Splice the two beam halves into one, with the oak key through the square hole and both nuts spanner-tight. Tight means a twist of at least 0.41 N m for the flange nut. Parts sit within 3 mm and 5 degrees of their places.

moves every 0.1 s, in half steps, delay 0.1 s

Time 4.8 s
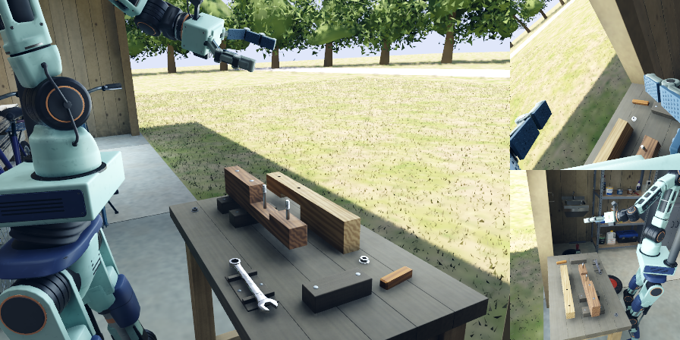C517 R504503470591534476466529411138e384433437

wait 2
Re514500486
Re521500478
Re521502478
Re521502478
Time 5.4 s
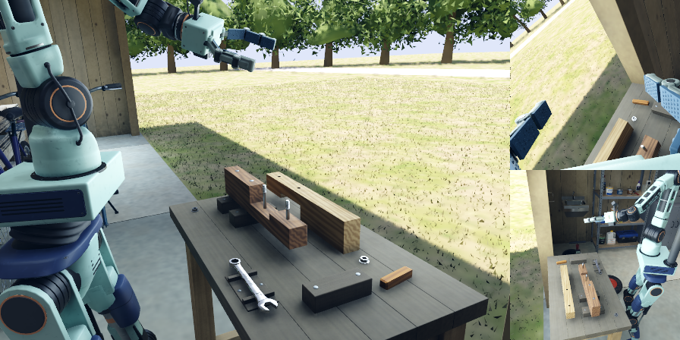C517 R504503470591534476466529411138e386433435

Re521502478
Re522504478
R500500500e523504476
Re525504477
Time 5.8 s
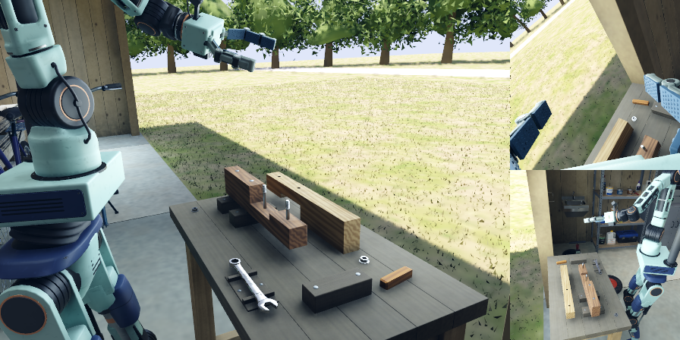C517 R504503470591534476466529411138e391434430

Re528506476
Re528506476
Re530508475
Re533510471
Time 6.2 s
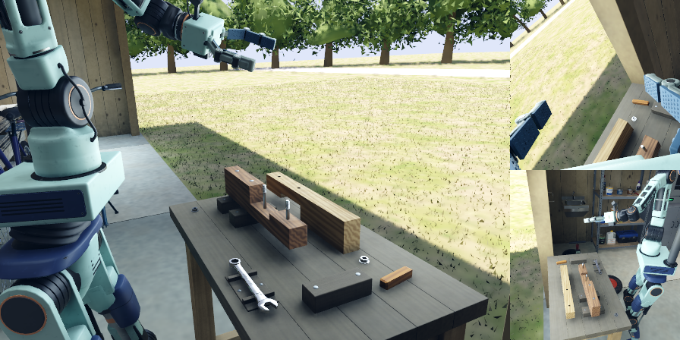C517 R504503470591534476466529411138e397435424

Re538512469
R500498500e540514470
Re543516468
Re547520468
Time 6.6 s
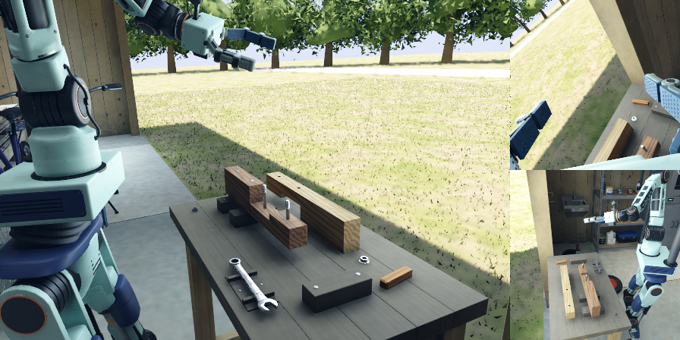C517 R504503470591534476466529411138e405438418

Re552524467
Re556528469
Re559530470
R503502499503502499500e557530476
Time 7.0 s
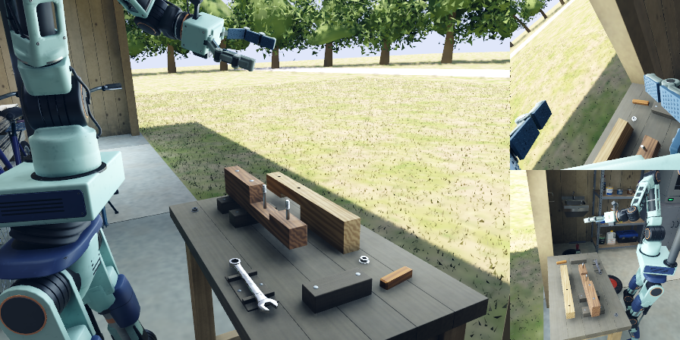C517 R504503470591534476466529411138e416443410

R510508497513512500500e540514501
R519514494527526503500e522494529
R528520493542540502500e518484546
R535526491551548501500e523484555
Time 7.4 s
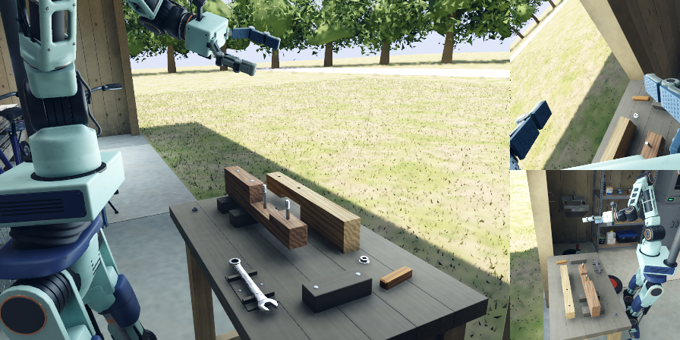C517 R506504469588538472457537418138e425446410

R534536493552552501500e530490555
R531546496552554501500e540500548
R527554501552556501500e553512538
R525560502552556501500e563522526
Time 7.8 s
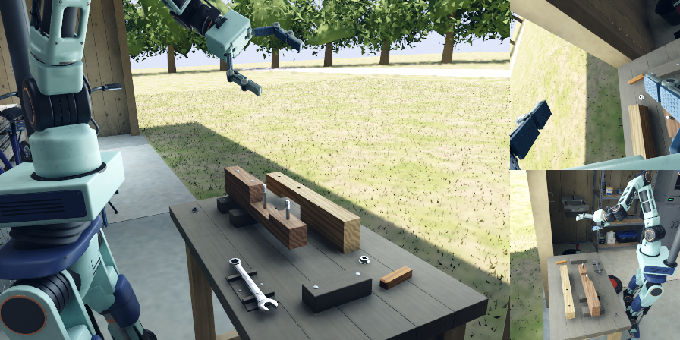C517 R513512468574552457433562459138e432444422

R521568505550558503500e568532518
R518574510547558504500e569542514
R516578516545560503500e570548512
R512580519545562505500
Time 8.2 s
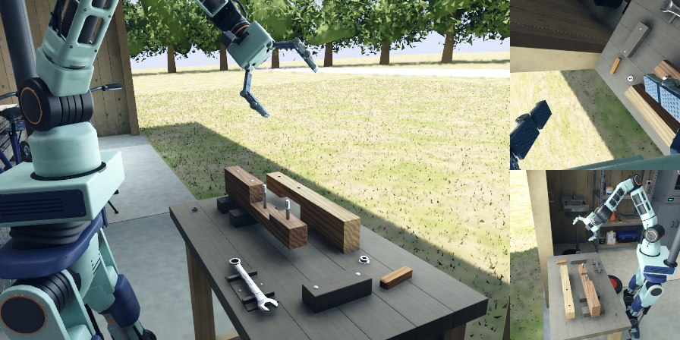C517 R518527469552571452426565517138e447451427

R508584524542564506500
R508584526540562508500
R506582532539564509500
R507582534536566513500
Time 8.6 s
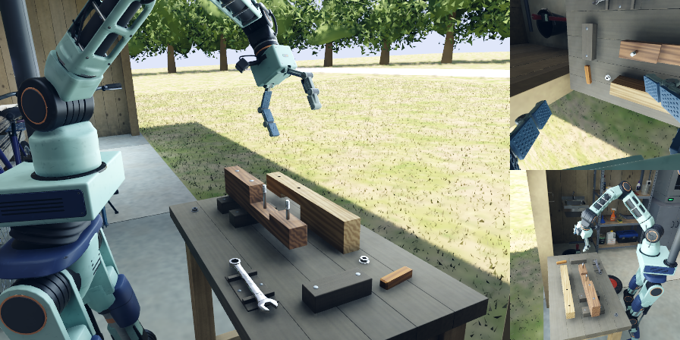C517 R520545474526587458445549567138e461462429

R508582537533566516500
R510580539531566519500
R511574542531566519500
R513570543531566519500
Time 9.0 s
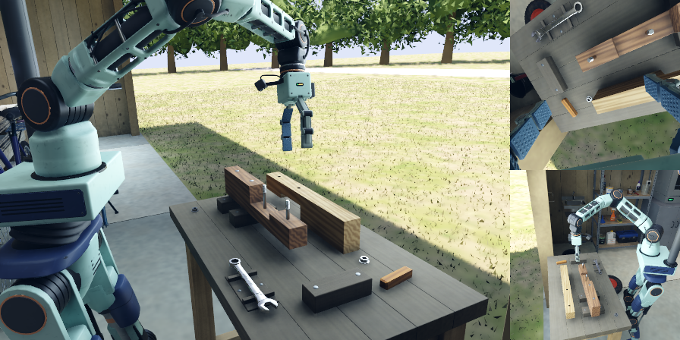C517 R522563482497597475483524596138e472477431

R517566542528568516500
R523564542526568516500
R526558541528568518500
R529552538531568521500
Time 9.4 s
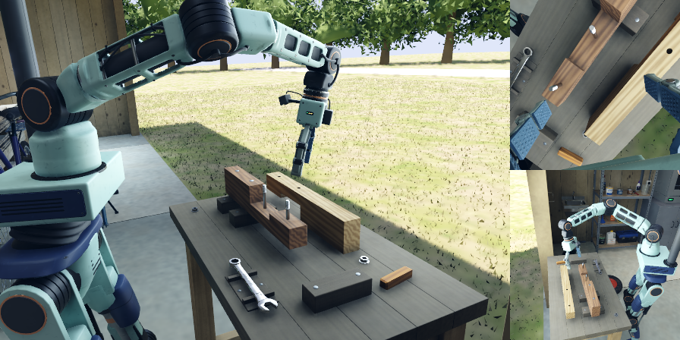C517 R526577492478597503532504595138e479493430

R536544532530566523500
R539536528530562523500e506560477
R539530522528556523500e503542484
R537524515522548521500
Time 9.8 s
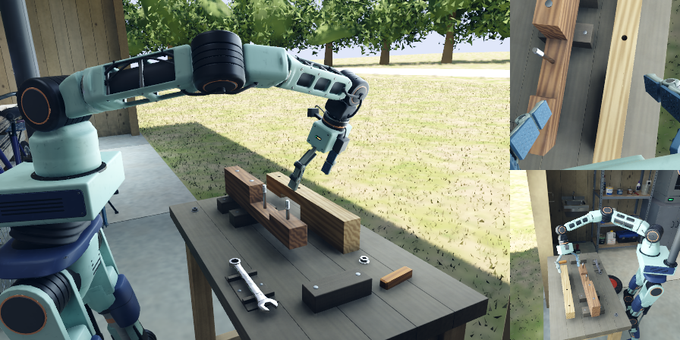C517 R533588499471588537574496567138e482507426

R530516512518536515500
R522512510514526509500e496518486
R513506505509516505500e499502496
R508504503505510504500
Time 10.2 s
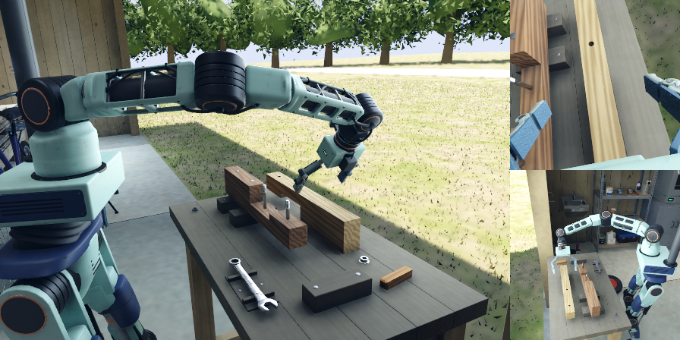C517 R540592502474578557591499542138e482514424

hold
hold
hold
R495514509500500500460
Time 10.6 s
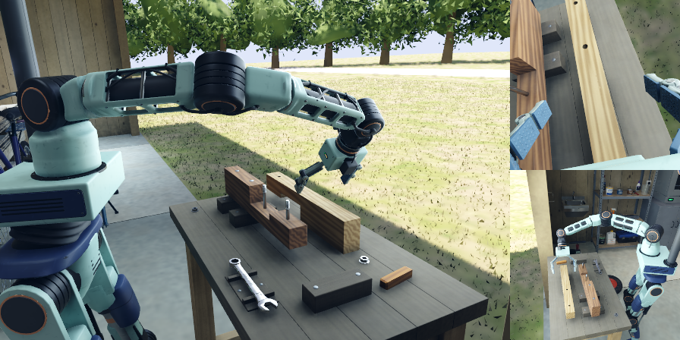C517 R541592503475576560592500538138e482515424

R490530518500498500460
R486542523500498500460e505510515
R485544524500500500460e506502519
R484544526500500500460e508504524
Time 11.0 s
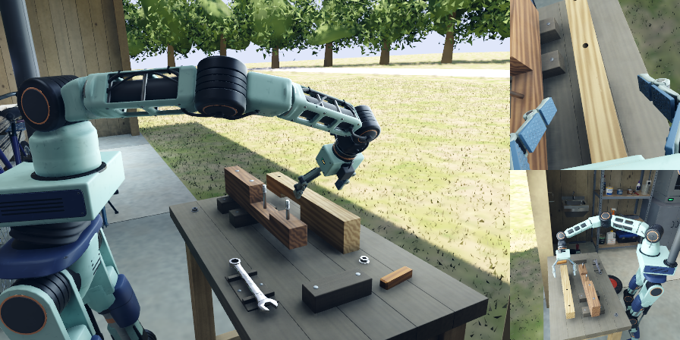C517 R539598506474576560592500539119e483517425

R488542523500500500470e508504526
R491532518e507504522
R495524513e503500516
R497516508e502500511
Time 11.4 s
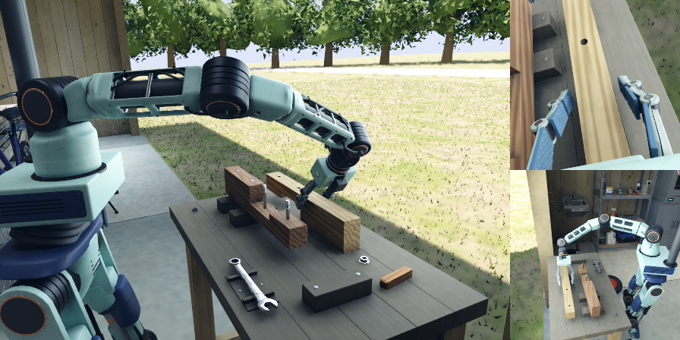C517 R536607511474576560592501539075e484517430

R498510506e503500510
Re502500505
hold
R500500500500500500460
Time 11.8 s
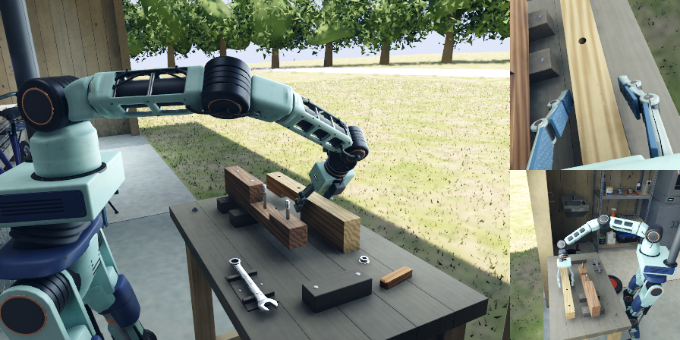C517 R535609512474576560592500539075e484517432

R500500500500500500460
R500500500500500500460
R500500500500500500460
R500500500500500500460
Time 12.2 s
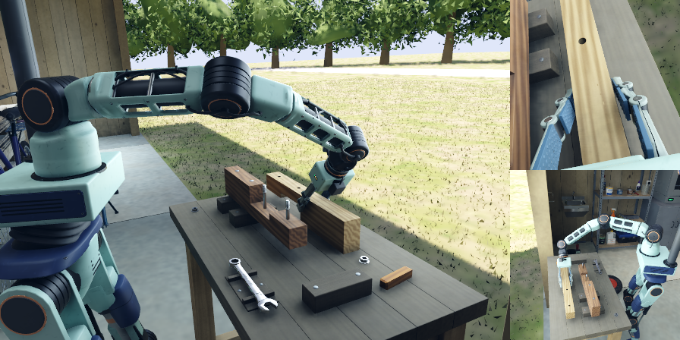C517 R535609512474576560592500539050e484517432

R500500500500500500490
R500500500500500500490
R500500500500500500490
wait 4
R498476499
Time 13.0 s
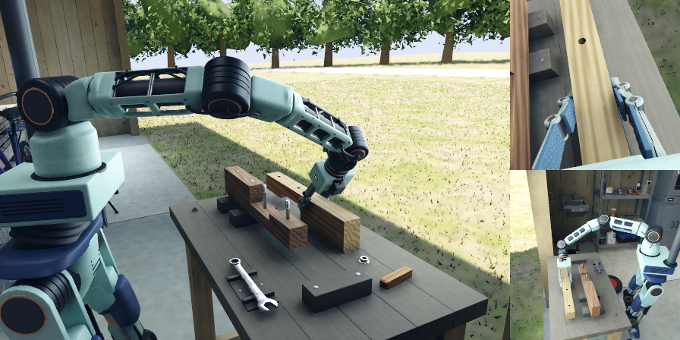C517 R535609512474576560592500539049e484517432

R499450496
R502426477500500500500
R501420449500498500500
R501434420
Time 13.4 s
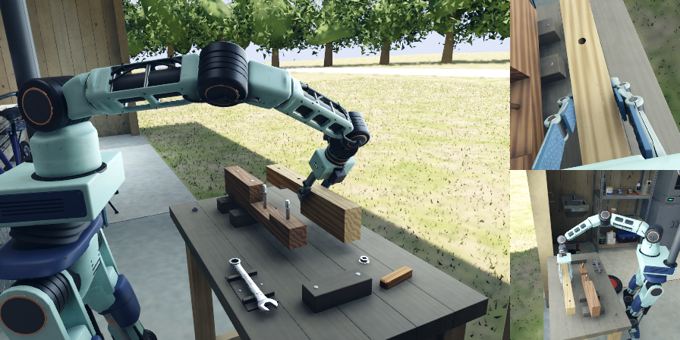C517 R535599509474576559592501539049e483511430

R502452403501498503500
R500462396
R502464397499498502500
R500464396
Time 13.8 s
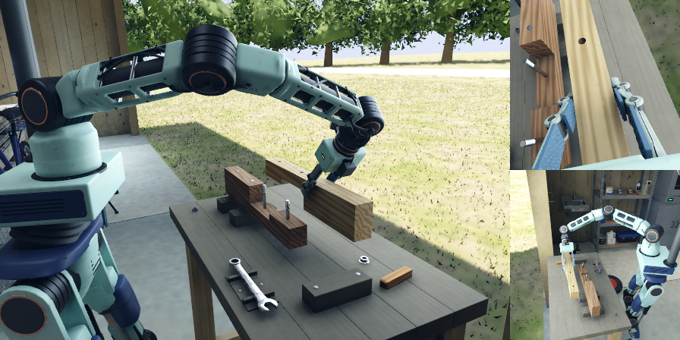C517 R536589488473576559591501541049e479505418

R502464397500500500500
R501466407
R501470420501502498500
R500478441e486486478
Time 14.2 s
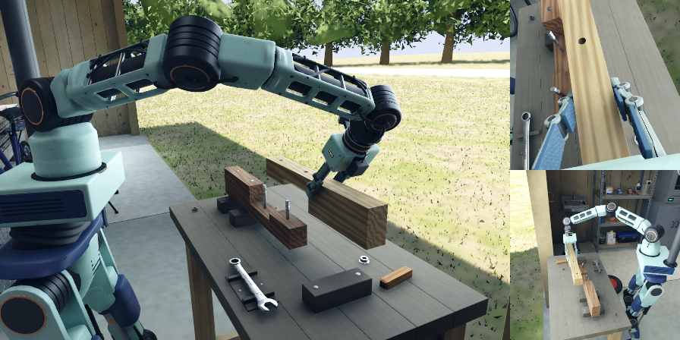C517 R536582467473576559591501541049e474502408

R499484455
R501488473
R500490483
hold
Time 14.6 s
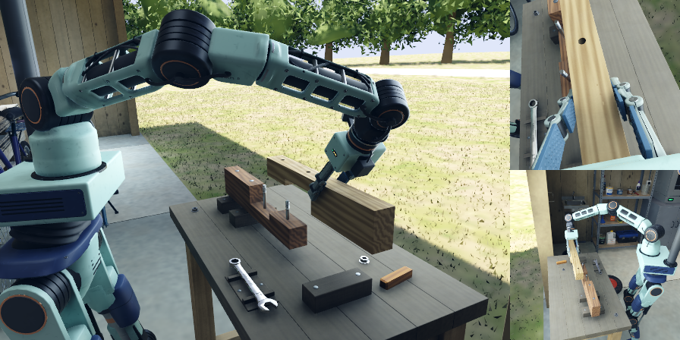C517 R536579458473576559592501540049e472500405

hold
hold
hold
R482498491
R464498483
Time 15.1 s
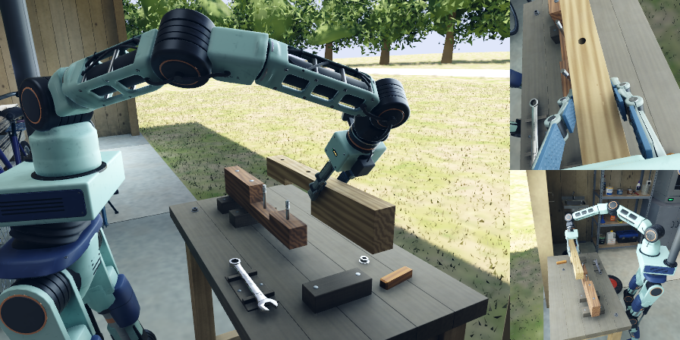C517 R536579458473576559592501540049e471500404

R449496476
R449496476
R458498481
R471500486
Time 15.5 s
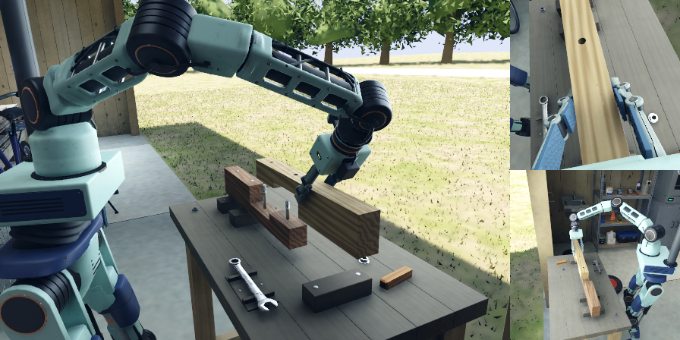C517 R526580454474576559592500540049e464494397

R484504492
R493506495
R498508499
R500510500
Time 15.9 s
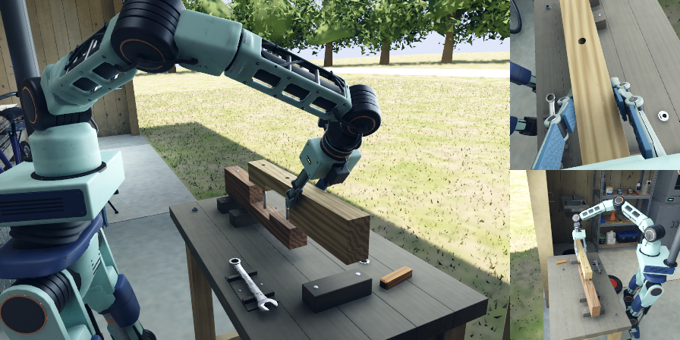C517 R522581452473576559592501540049e462493394

R500510500
R500512500
R498512499
R499512497
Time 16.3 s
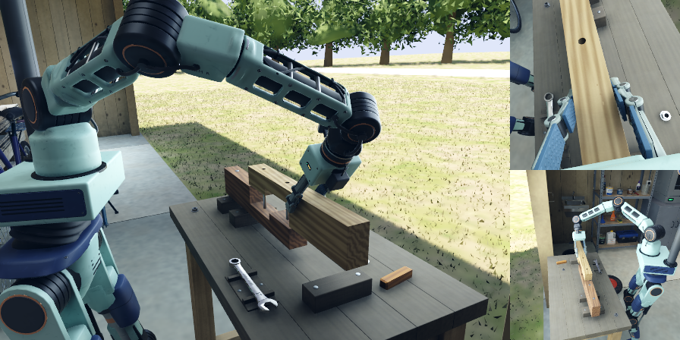C517 R522584452473576559592501540049e462495394

R501512498
R500512500
R500514500
R498516499
